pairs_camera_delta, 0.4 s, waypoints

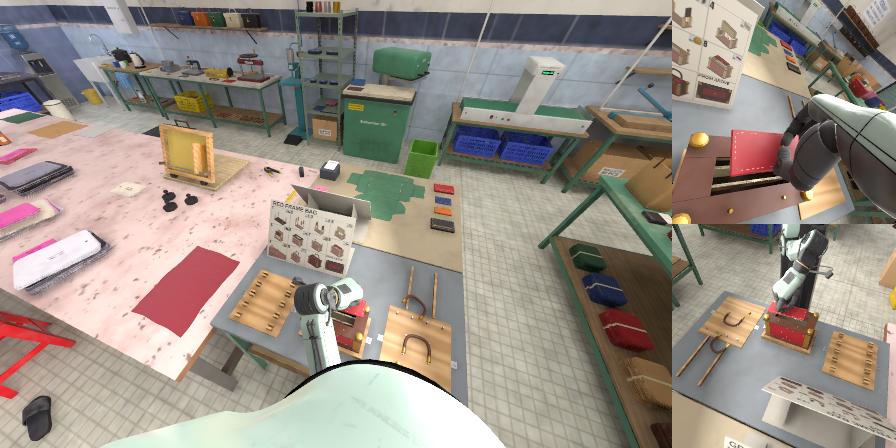R 27 272 775, 2 69 72, 77 -47 44, 0, tips 22 43 128, 25 65 131, 8 54 76, -14 51 68. Base. Head 23 46. Camera 940, 0 -70 -72

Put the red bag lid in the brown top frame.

position x=-25 y=+31 z=+6 rotation rx=-0.6 ry=-0.4 rz=+0.3 grip=+1 thumb thumb_x=+0 thumb_y=+6 thumb_z=-2 index index_x=+1 index_y=-6 index_z=-3 middle middle_x=+0 middle_y=-1 middle_z=+0 ring ring_x=+0 ring_y=+0 ring_z=+0 | base forward=+0 left=+0 turn_left=+0.0
